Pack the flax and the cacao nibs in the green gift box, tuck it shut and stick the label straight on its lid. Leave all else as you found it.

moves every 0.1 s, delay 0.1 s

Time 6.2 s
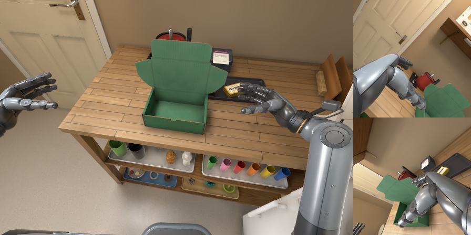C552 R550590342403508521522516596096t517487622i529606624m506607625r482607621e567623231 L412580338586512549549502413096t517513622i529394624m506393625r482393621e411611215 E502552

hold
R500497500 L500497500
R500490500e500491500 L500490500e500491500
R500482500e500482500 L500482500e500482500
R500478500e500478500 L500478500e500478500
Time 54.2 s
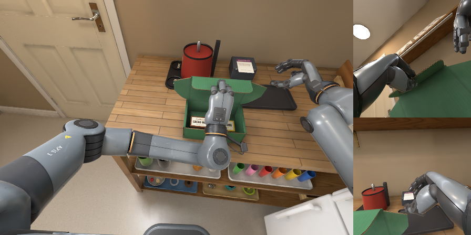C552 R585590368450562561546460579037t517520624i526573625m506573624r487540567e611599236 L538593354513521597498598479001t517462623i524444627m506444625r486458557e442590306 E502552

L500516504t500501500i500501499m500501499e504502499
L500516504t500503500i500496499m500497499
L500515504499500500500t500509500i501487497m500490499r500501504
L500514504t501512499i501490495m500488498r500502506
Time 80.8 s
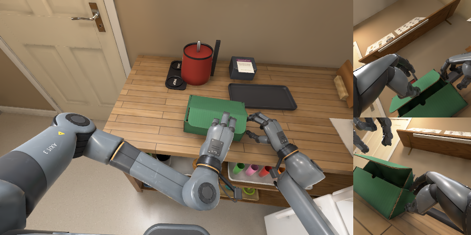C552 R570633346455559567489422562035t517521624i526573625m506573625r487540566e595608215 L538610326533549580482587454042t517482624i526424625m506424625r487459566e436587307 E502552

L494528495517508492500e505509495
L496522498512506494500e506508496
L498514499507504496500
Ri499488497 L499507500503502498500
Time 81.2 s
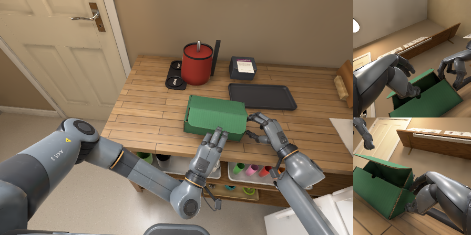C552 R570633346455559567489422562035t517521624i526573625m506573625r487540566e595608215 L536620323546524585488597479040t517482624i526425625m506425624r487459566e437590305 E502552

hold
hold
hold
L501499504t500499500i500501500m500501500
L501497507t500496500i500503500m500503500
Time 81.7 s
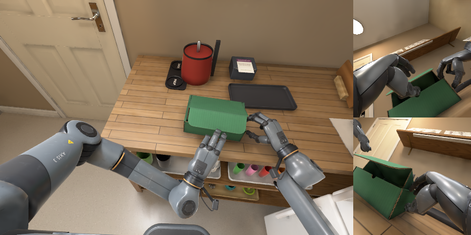C552 R570633346455559567489422562035t517521624i526573625m506573625r487540566e595608215 L536622323548521585490598482040t517482624i526425625m506425624r487459566e438591304 E502552

L502494512t500496499i500501500m500501500
L502491515t501489498i500505499m500505499r500500498
L503490516t500497500i500504500m500504500r500500501
L503491514t500495499m500503499r500500499
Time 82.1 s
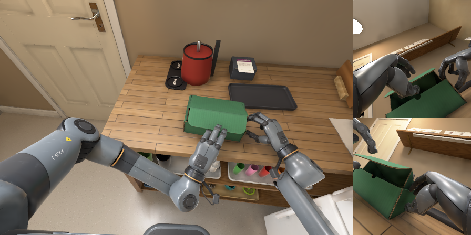C552 R570633346455559567489422562035t517521624i526573625m506573625r487540566e595608215 L536619327548521585490598482032t517476623i526428624m506428624r487459566e437589306 E502552

L502494510t499502501i500500501m500501501r500500501
L501496506t500499500i500501500m500501500
Lt501491498i500505499m500505499r500500499
L500499501t502480494i499511497m500510496r500500497
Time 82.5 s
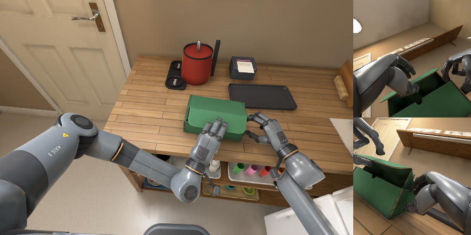C552 R570633346455559567489422562035t517521624i526573625m506573625r487540566e595608215 L537616332548521585490598482027t517474623i526430625m506431624r487459566e436587307 E502552

Lt502477492i499512497m500511496
Lt502483494i499509497m500509497r500500497
Lt501488496i500505499m500508498r500500497
Li500506499m500509498
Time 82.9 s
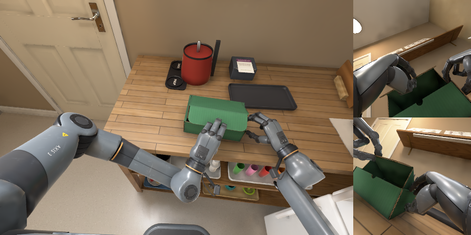C552 R570633346455559567489422562035t517521624i526573625m506573625r487540566e595608215 L537616332548521585490598482003t518459619i525440622m506438622r487459563e436587307 E502552

L501499502t501487495i499507499m500510497r500500497
L501496503t502486494m500511496
L502491505t502485494i499508498m500512496r500499497
L502488507t502484494e499491505
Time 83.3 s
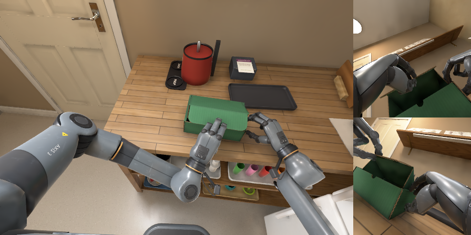C552 R570633346455559567489422562035t517521624i526573625m506573625r487540566e595608215 L537615332548521585490598482002t518459620i525442623m506439623r487459559e436586308 E502552

L502485509r500499498e499489506
L503484510t502483493i499509497m500512495r500499499e498489506
L503485511e498490505
L503485513e498489505
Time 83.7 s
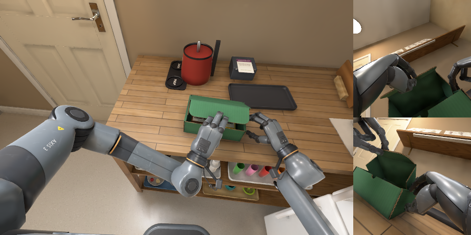C552 R570633346455559567489422562035t517521624i526573625m506573625r487540566e595608215 L538609335548521585490598482000t518458620i525442624m506441623r487458557e435582310 E502552

L503487513
L503489512
L503492509
L502495507t502488495i499508497m500508496
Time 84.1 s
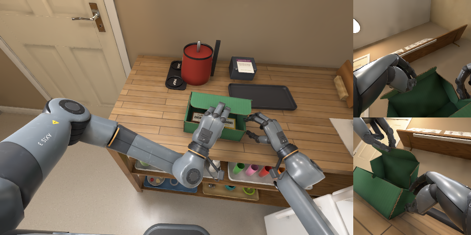C552 R570633346455559567489422562035t517521624i526573625m506573625r487540566e595608215 L539603339548521585490598482000t518457620i525442624m506442623r486458557e434578312 E502552

Ri499488498 Lt501496499i500503499m500503499
Lt500501500i500499500m500499500
Lt500501500i500498500m500498500
Lt500501500i500498500m500498500
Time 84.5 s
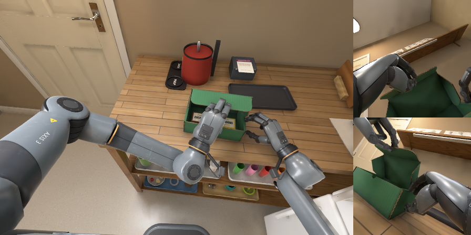C552 R570633346455559567489422562035t517521624i526573625m506573625r487540566e595608215 L539601341548521585490598482001t518459621i525441624m506441624r486458557e434577312 E502552

Lt500502500i500498500m500498500
Lt500508500i501494500m500494500r500501502
Lt499511502i501493501m500493501r500501505
Lt499510502m500495501r500502506
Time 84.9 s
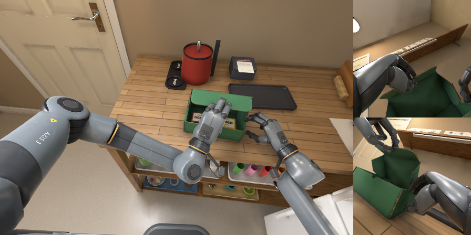C552 R570633346455559567489422562035t517521624i526573625m506573625r487540566e595608215 L539602341548521585490598482008t518462621i525438624m506437624r487458557e434577312 E502552

Lt500507502r500501506
L500500500t500505501i500498500m500498500r500501505
L499500496
L498500491t500503500m500498500
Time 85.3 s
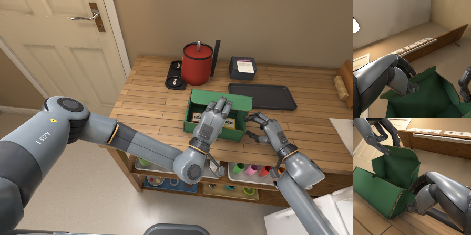C552 R570633346455559567489422562035t517521624i526573625m506573625r487540566e595608215 L539602341548521585490598482024t517473623i525432625m506432624r487460565e434577312 E502552

L498499485498499501500t500503500i500498500m500498500
L498497481496498502500t500503500i500498500m500498500
Ri499489497 L500490482491497504500t500503500i500497500m500497500e498499500
L503483488486495507500t500503500e499495502
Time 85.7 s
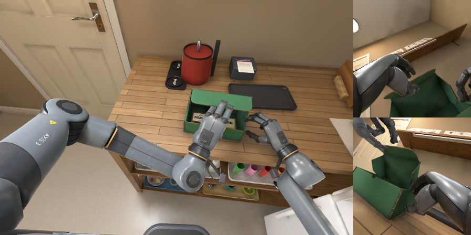C552 R570633346455559567489422562035t517521624i526573625m506573625r487540566e595608215 L538601335547524585488597479030t517476623i526430625m506430624r487460566e433579311 E502552

L506479496483493508500t500503500i500498500m500498500e502496502
L508479502480492509500t500503500i500498500m500498500e506498502
L509479509479492509500i500498500m500498500e510497503
L510480515479492508500t500502500i500497500m500498500e516497503
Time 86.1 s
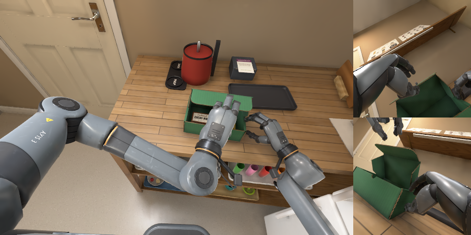C552 R570633346455559567489422562035t517521624i526573624m506573625r487540566e595608215 L540594332535550579481587454036t517480623i526427625m506427624r487460566e433577312 E502552

L510484520479491507500i500498500e519498503
L511488524479491506500t500502500i500498500m500498500e521497503
Ri499488498 L510493528480492506500e521496503
L509496528482493505500e520495503
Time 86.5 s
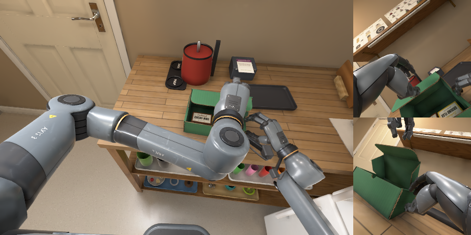C552 R570634346455559567489422562035t517521624i526573624m506573625r487540566e595608215 L543588339519576562479565427041t517482623i526424625m506425625r487460566e441576313 E502552

L507498522487494503500
L505499515491496502500
hold
L500500503
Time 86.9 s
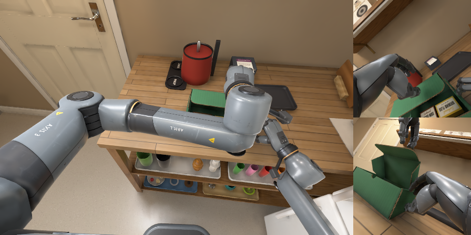C552 R570633346455559567489422562035t517521624i526573625m506573625r487540566e595608215 L546587348509588546482547414042t517482623i526424625m506423625r487460566e448574314 E502552

hold
Ri499488498
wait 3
L500501501
hold
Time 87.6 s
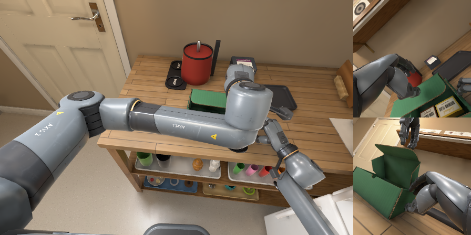C552 R570633346455559567489422562035t517521624i526573625m506573625r487540566e595608215 L546587348509589545482546413042t517482623i526424625m506423625r487460566e448574314 E502552

hold
hold
L501502503498500500500
L501504505497500500500
L501507507496500501500
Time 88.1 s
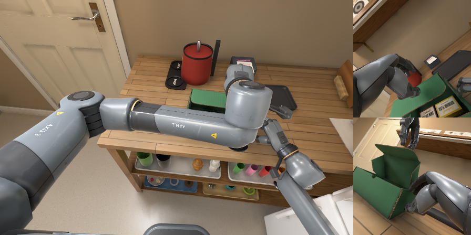C552 R570633346455559567489422562035t517521624i526573625m506573625r487540566e595608215 L546588349509589544482545412042t517482623i526424625m506423625r487460566e448574314 E502552

L501511508494500501500
L501514507494500501500
L501515505494500501500
L501518505492500502500
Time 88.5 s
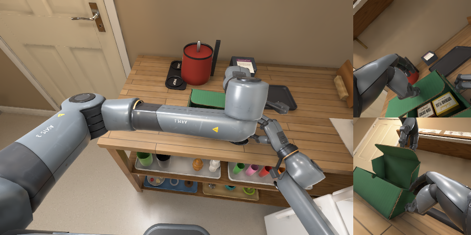C552 R570633346455559567489422562035t517521624i526573625m506573625r487540566e595608215 L547593352508593537482538409042t517482623i526424625m506423625r487460566e448576314 E502552

L501521505490500502500
L501521506491500502500e501502499
L500521505492500502500
L500523503494500501500
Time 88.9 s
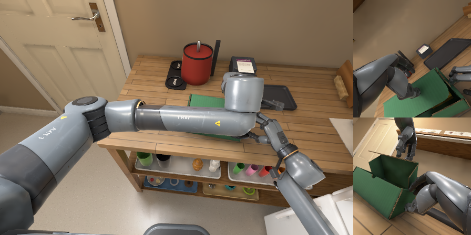C552 R570633346455559567489422562035t517521624i526573625m506573625r487540566e595608215 L547601353505597524481525405045t517485623i526424625m506423625r487460566e450577313 E502552

L499524499496500501500
Ri499489497 L498523498
L499521499i500499500m500499500
L499518501
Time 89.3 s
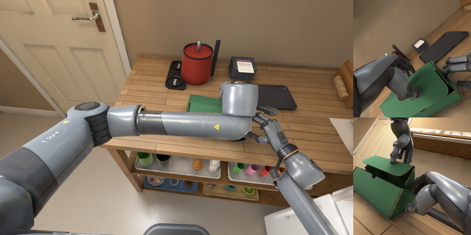C552 R570633346455559567489422562035t517521624i526573625m506573625r487540566e595608215 L547610352504598519480519404048t517488623i526424625m506423625r487460566e450580312 E502552

L499515502500500500500i500498500m500498500
L499510504499500500500t501492500
L500506504
L501503503499499500500t503492500
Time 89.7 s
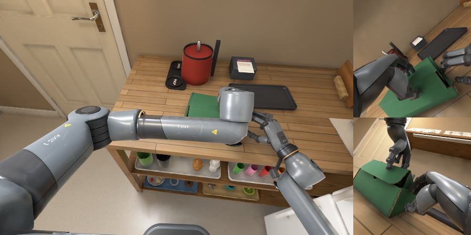C552 R570633346455559567489422562035t517521624i526572624m506573625r487540566e595608215 L547615352503598517480518404050t515488623i526422625m506422625r487460566e449583311 E502552

Ri499490499 Lt503491500
Lt503491500
Lt503491500
Ri499490498 Lt503494500
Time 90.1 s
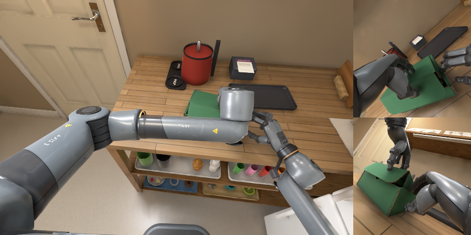C552 R570633346455559567489422562035t517521624i526572625m506573625r487540566e595608215 L547615352503599516481516403046t516484624i526422625m506421625r487460566e449583310 E502552

L501500501501500499500
L501497499504501499500e496497502
L500493495507503498500i500501500m500501500
Ri499491498 L499487489512505497500
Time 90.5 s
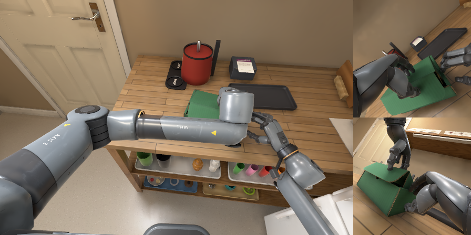C552 R570633346455559567489422562035t517521624i526572625m506573625r487540566e595608215 L547614351504598520479520404045t517483624i526422625m506421625r487460566e449582311 E502552

R500504500 L499484482517506496500t502495500m500502500
R500502500 L498486477521507494500t500498500i500501500m500501500
R500498500 L498491474523507493500t498503500i500501500m500501500e484503497
R500494501499501499500 L497497471523507493500t498505500e486503497
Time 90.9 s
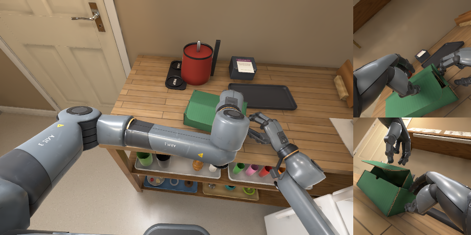C552 R570633346455559567489422562034t517521624i526571625m506573625r487540566e595608215 L546608343514589544474546415039t519478624i526423625m506423625r487460566e442583310 E502552

R500492502i499494498 L497502470523507492500i500501500m500501500e488505496
R499493505500503500500i500500499 L496509469524508491500e490508494
R499495508500505500500i501507502 L496515470524508490500t499500500i500501500e493509494
R498500509500505500500i501508502 L496521474523508489500e498510494
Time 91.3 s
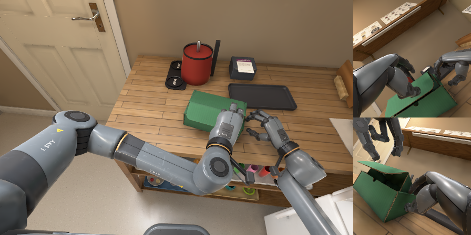C552 R569631347457560568491423563031t517521624i525565623m506573625r487540566e595608215 L545609331530566569474575439042t517482624i526424625m506424625r487460566e437585308 E502552

R499505507500504500500 L497525478522509489500t500499500e503511493
R500509504i500503500 L498530485521509489500i500501500m500501500e508512493
R500510502500501500500 L499531491520508489500e513513492
R500508501 L501524496515506491500
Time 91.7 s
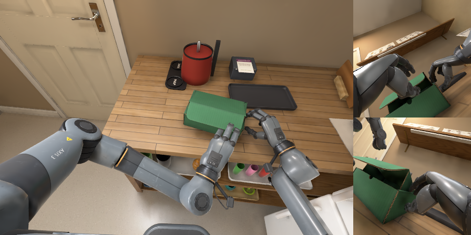C552 R569633350460560570494423563035t517521624i526572624m506573625r487540566e592611216 L544619324547535581483594470041t517482624i526425625m506425625r487460566e438590305 E502552

R500506500 L501516498509505495500
L500508500504503498500
hold
R499504501i500496500
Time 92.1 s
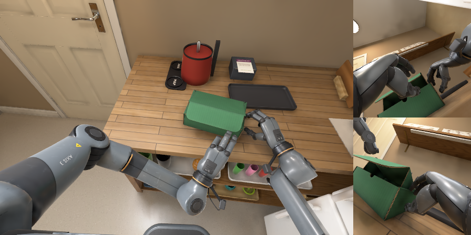C552 R569634350460559570494422563037t517521624i526576625m506573625r487540566e590612216 L545624323554521582489598483040t517482624i526425625m506425624r487460566e443594303 E502552

hold
Ri500495500 Lt500499500
L501498505i500501500m500501500
Ri499494500 L502496509500499500500t500497500i500503500m500503500
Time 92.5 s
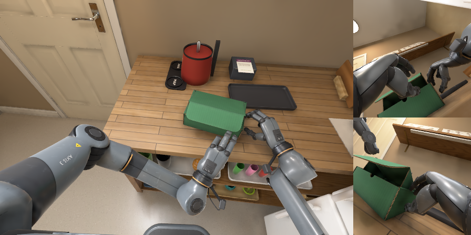C552 R569634350460559570494422562037t517521624i526576625m506573625r487540566e590612216 L545624323554521582488598483040t517481624i526425625m506425624r487460566e443594303 E502552

Ri499493500 L504493515t500496500i500502500m500502500
R500504501 L506489520500499500500t501488498i500506499m500505499r500499498
L506487521t500497500i500503500m500503500r500500501
Ri499493499 L505488517t500494499i500504500m500504500r500500499
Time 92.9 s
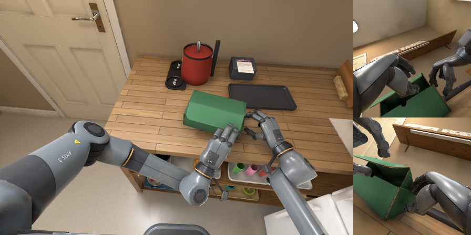C552 R569634350460559570494422562036t517521624i526575625m506573625r487540566e590612216 L547620330553521582489598483028t517474623i526430624m506429624r487460565e443592305 E502552

Ri499492499 L504491512t499502501i500500501m500501501r500500501
L502495508t500496499i500502499m500502499
L501498504t501487497i499507498m500507498r500500498
Lt502477493i499512497m500511496r500500497
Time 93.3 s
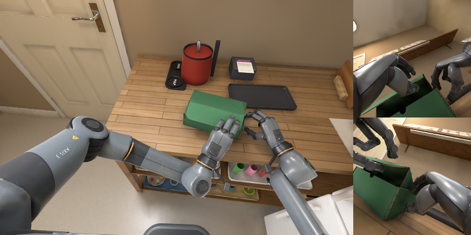C552 R569634350460559570495422562036t517521624i526574625m506573625r487540566e590612216 L548617334553521582488598483023t517472623i525432624m506432624r487460566e443589306 E502552

Ri499491498 Lt502477491i499512497m500511496r500500497
Lt502483493i499509497m500509497r500500497
Li499507498m500509497r500500497
L500500502t502487495i499508498m500510497r500500497e502498502
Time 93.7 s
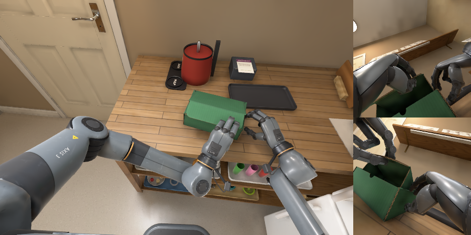C552 R569634350460559570494422562036t517521624i526574625m506573625r487540566e590612217 L548617334553520582489598483002t518458619i525440622m506438622r487460562e443589307 E502552

L501496503t502486494i499509498m500511496r500500497e502496503
L502491505500500499500t502484494m500512496e501495504
Ri499491499 L503486508501500498500t502483493i499509497r500499498
L504483511502500498500i499510497
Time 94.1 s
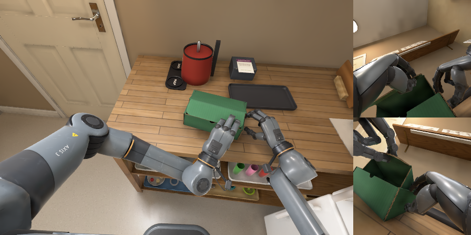C552 R570633350460559570495422562036t517521624i526574625m506573625r487540566e590612217 L549614335553519583490598484000t517458620i525441623m506440623r487460558e443587308 E502552

L505482513503500498500t503483492i499511496m500511495r500499499
Ri499490498 L505484515504500498500t503483493m500511495r500499499
L505487516505500497500
L505490516505500496500
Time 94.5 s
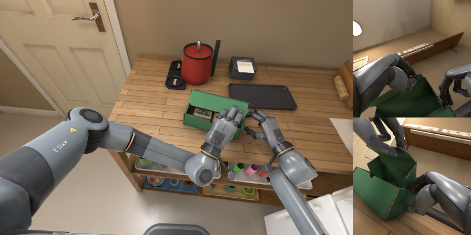C552 R570633350460559570494422562036t517521624i526573625m506573625r487540566e591612217 L550606340554513583493599490000t517457620i525442623m506441623r487458557e444584310 E502552

L505496514505500496500
L504500512505500497500
L503502509503500498500
L503504507501499499500
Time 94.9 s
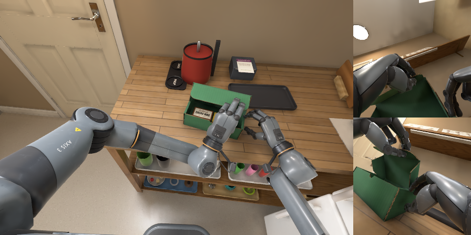C552 R570633350460559570495422562035t517521624i526573625m506573625r487540566e591612217 L552604345554503584498600498000t517456620i525442623m506441623r487458557e447584310 E502552

Ri499490498 L502505504
L502506502498499501500
L503507500497499502500t503486494i499510497m500511495r500499500
L504509500495499503500t502489496i499507498m500508497
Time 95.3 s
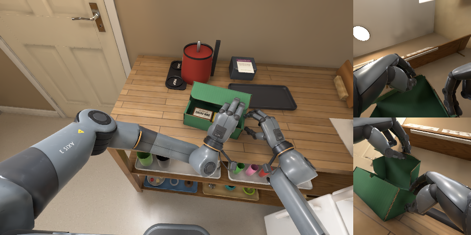C552 R570633350461559570494422562035t517521624i526573625m506573625r487540566e591612217 L552605345553503585498600498000t517457621i525442623m506440623r487458557e449585309 E502552

L504509500492498504500t501496498i500502499m500503499r500501500e500500500
L504509501490497505500t500499499i500499500m500501500r500501500
L504510502488497506500t501499499m500501500
L503510501487497507500
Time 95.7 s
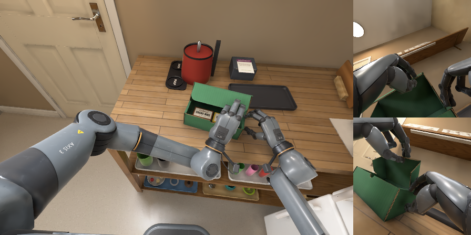C552 R570633350461559570494422562035t517521624i526573624m506573625r487540566e591612217 L553607345549514586493599488008t516462622i525440624m506436624r487458557e449586309 E502552

L502509501486497507500t501497499i500500499m500504499
L503509501486498507500t501497498i500498499m500503498
L503508500485498508500t501505499i501493500m500501498r500501504
L502506500485497508500i501494501m500504498r500501505
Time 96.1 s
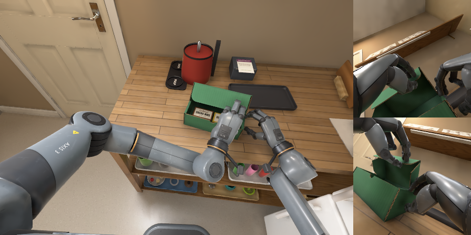C552 R570633350461559570494422562035t517521624i526573624m506573625r487540566e591612217 L553611345543533584485594470013t517464622i525438623m506431625r487458557e446586309 E502552

L501505499486497507500t500511502i501493501m500498500r500501505e497499500
L500505498487497506500t499509502m500497500r500501505e498499500
L500504499489497504500m500496500r500501504e499501500
L500503499492498503500r500500503
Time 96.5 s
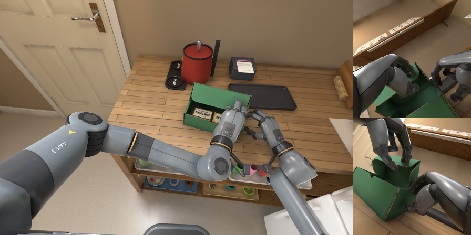C552 R569634350460559570494422562035t517521624i526573624m506573625r487540566e590612217 L553613343535553577478585452030t517475623i526429625m506428624r487460564e444587308 E502552

Lt500502500r500500502
Ri499490499
Lm500501501
hold
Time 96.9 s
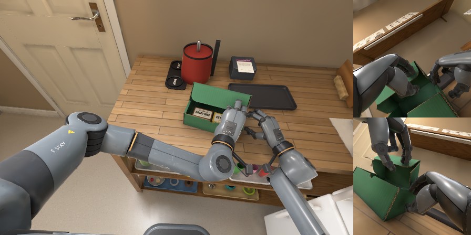C552 R569633350460559570494422562035t517521624i526573625m506573625r487540566e591612217 L553613343533557575477582448033t517477624i526429625m506426624r487460566e444587308 E502552

Lm500502501
Ri499490498 L500503501499500500500
L499504500
L499505499
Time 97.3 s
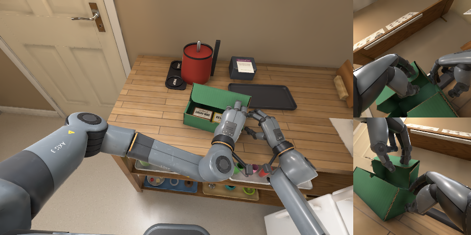C552 R570633350460559570494422562035t517521624i526573625m506573625r487540566e590612217 L553613343533557575477582447032t517477623i526429625m506428625r487460566e444587308 E502552

L499505498499500501500
L499505498498500501500
L499504499m500499500
hold
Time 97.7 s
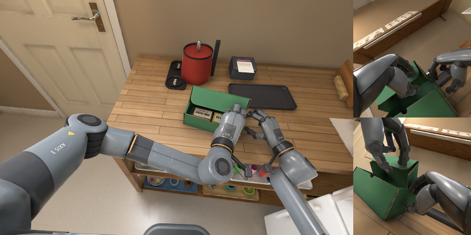C552 R570633350460559570495422562035t517521624i526573625m506573625r487540566e590612217 L552615341532559574476581446032t517477623i526429625m506428625r487460566e443588308 E502552

L500502501
hold
Ri499491498
Lt500501500i500499500
L500503501m500499501
L499505500499500500500t500501500i500499500m500498501
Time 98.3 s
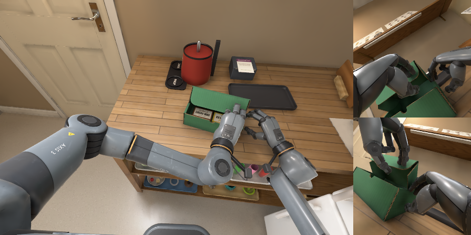C552 R569633350460559570495422562035t517521624i526573625m506573625r487540566e590612217 L552615341532559574476581446033t517478623i526429625m506427624r487460566e443588308 E502552

L499508498498500501500
L498511497497500501500t500501500i500499500
Ri499490498 L499513497497500501500m500498500
L499513498497500501500
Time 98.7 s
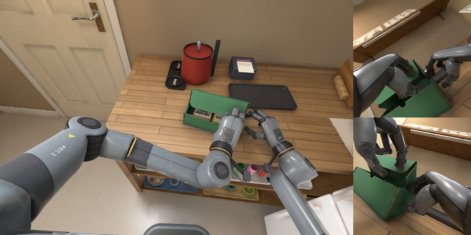C552 R569633350460559570495422562035t517521624i526573625m506573625r487540566e590612217 L551619339532561573475579444035t516479623i526428625m506426625r487460566e443589307 E502552

L499512499497500501500
L500512500e501500499
L500510500498500501500
L500507501m500498501
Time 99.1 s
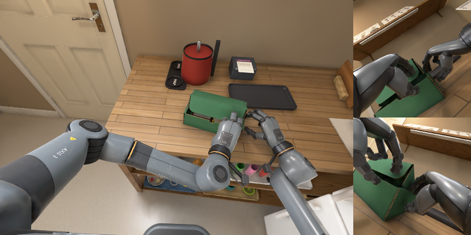C552 R569634350460559570494422562035t517521624i526573625m506573625r487540566e590612217 L551624338531563571475577442036t516479623i526427625m506426624r487460566e443591306 E502552

hold
hold
hold
L501502503
L501504503
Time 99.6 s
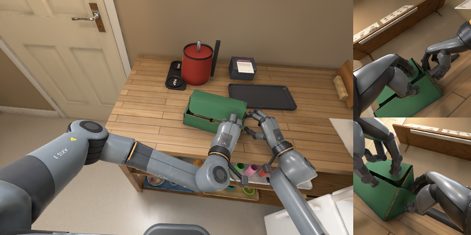C552 R569634350460559570495422562035t517521624i526573625m506573625r487540566e590612217 L551625338531564570474577441036t516479623i526427625m506425624r487460566e443591305 E502552

L501505504
L501506504
L501508504
L501509503
